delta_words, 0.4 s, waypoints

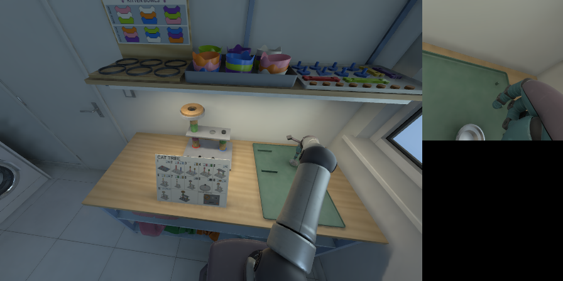R 593 741 645, 1 100 -1, 59 1 80, 49, tips 15 3 124, 15 90 125, 7 44 74, -10 40 66, -21 39 60. Base. Camera 864, 0 69 73, 100 0 0

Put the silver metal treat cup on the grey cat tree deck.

R right 21 down 39 near 3 tipaway 1 open 1t500500500i500500500m500500500r500500499l500500500 B500500500
